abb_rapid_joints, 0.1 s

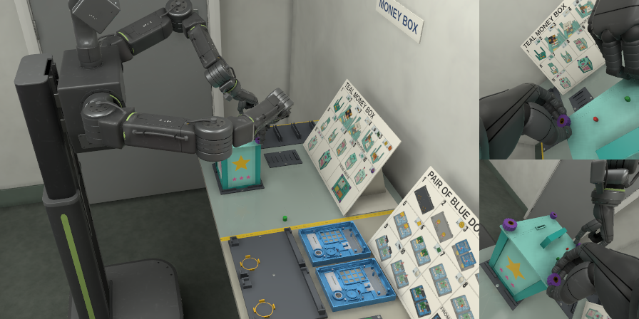R joints 91 33 -96 79 125 -66 -67, 533 -73 188, 0 0 -100, -24 97 0, 17, tips 12 25 105, 20 55 105, 5 54 105, -8 34 56, -18 33 50. L joints 110 26 -119 111 60 -68 101, 530 66 189, 1 0 -100, -99 -11 -1, 17, tips 13 -24 104, 20 -55 105, 5 -54 105, -8 -33 56, -18 -33 50. Torso joints 739. Base. Camera 198 -1426 1092, 16 80 -58, 98 -21 -2
T_ROB_R: MoveAbsJ [90.6,32.9,-96.4,79.3,125.4,-66.2,-66.9], vmax, fine, tool0;
T_ROB_R: g_MoveTo 17.2;
T_ROB_R: Set_thumb [12.3,24.8,104.7];
T_ROB_R: Set_index [19.8,55.2,105.0];
T_ROB_R: Set_middle [5.4,53.9,105.0];
T_ROB_R: Set_ring [-7.9,34.0,55.7];
T_ROB_R: Set_little [-17.9,32.6,50.0];
T_ROB_L: MoveAbsJ [110.1,26.4,-118.9,111.3,59.7,-67.6,101.2], vmax, fine, tool0;
T_ROB_L: g_MoveTo 17.4;
T_ROB_L: Set_thumb [12.7,-24.4,104.4];
T_ROB_L: Set_index [19.8,-54.9,105.0];
T_ROB_L: Set_middle [5.4,-53.8,105.1];
T_ROB_L: Set_ring [-8.1,-33.3,55.8];
T_ROB_L: Set_little [-17.9,-32.8,50.0];
Set_torso [739.3];
Set_base [0.0,0.0,0.0];

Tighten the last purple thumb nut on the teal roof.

T_ROB_R: MoveAbsJ [94.3,36.9,-101.3,87.4,121.7,-54.3,-50.2], vmax, fine, tool0;
T_ROB_R: g_MoveTo 11.1;
T_ROB_R: Set_thumb [13.3,24.7,104.7];
T_ROB_R: Set_index [19.8,51.2,105.0];
T_ROB_R: Set_middle [5.4,48.8,105.0];
T_ROB_R: Set_ring [-8.0,34.2,55.8];
T_ROB_R: Set_little [-17.8,32.6,50.1];
T_ROB_L: MoveAbsJ [110.7,30.7,-119.7,112.4,58.7,-57.5,87.1], vmax, fine, tool0;
T_ROB_L: g_MoveTo 14.5;
T_ROB_L: Set_thumb [12.7,-23.4,104.5];
T_ROB_L: Set_index [19.8,-50.9,105.0];
T_ROB_L: Set_middle [5.4,-54.8,105.1];
T_ROB_L: Set_ring [-8.1,-33.4,55.9];
T_ROB_L: Set_little [-18.2,-32.8,50.6];
Set_torso [736.5];
